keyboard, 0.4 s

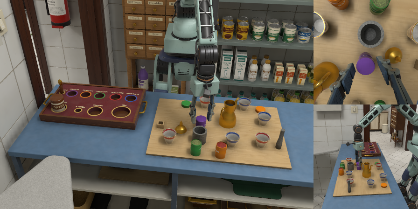R 178 826 1075, 0 100 0, -97 0 -24, 56. Base. Camera 904, 0 58 82, 100 0 0

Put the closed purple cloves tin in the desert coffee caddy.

> f6
